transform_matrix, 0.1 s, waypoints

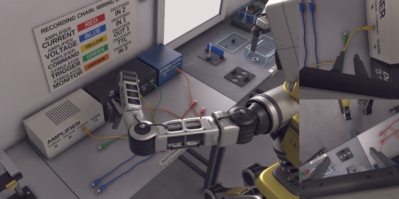R 340 -150 1089, 0 0 -100, 0 100 0, 110. L 430 491 871, 1 34 -94, 100 -4 0, 27. Base. Camera -405 785 1821, 64 -35 -69, -48 -88 0
right matrix: -1.000 0.000 0.000 0.340 0.000 1.000 0.000 -0.150 0.000 0.000 -1.000 1.089; gripper: 0.110
left matrix: 0.038 0.999 0.012 0.430 0.939 -0.040 0.340 0.491 0.340 -0.001 -0.940 0.871; gripper: 0.027
base: 0.000 0.000 0.000

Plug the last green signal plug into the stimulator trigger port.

right matrix: -1.000 0.000 0.000 0.340 0.000 1.000 0.000 -0.150 0.000 0.000 -1.000 1.088
left matrix: -0.111 0.993 -0.045 0.412 0.932 0.120 0.342 0.527 0.345 -0.004 -0.939 0.859
